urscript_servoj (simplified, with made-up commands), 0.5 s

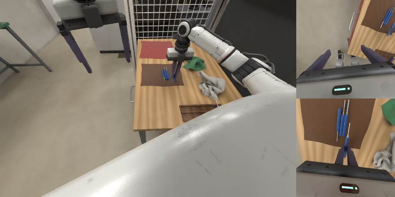R joints 57 52 -45 83 69 -105 44, 500 -391 934, -3 2 -100, -39 -92 0, 13. L joints 115 0 -94 64 114 -98 65, 473 -41 1147, 0 0 -100, 0 -100 0, 128. Torso joints 401. Base. Head -26 54. Camera 135 -32 1360, 52 -25 -81, -44 -90 0
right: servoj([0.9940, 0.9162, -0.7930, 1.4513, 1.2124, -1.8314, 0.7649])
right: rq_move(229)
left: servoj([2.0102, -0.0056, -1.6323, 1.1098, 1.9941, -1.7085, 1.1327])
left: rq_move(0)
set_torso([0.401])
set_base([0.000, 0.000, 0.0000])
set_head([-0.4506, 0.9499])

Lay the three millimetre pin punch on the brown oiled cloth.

right: servoj([1.1996, 0.6013, -0.8819, 0.8250, 1.0676, -1.7443, 0.4879])
right: rq_move(240)
left: servoj([2.0110, -0.0057, -1.6318, 1.1116, 1.9948, -1.7086, 1.1348])
set_base([0.000, 0.000, -0.0001])
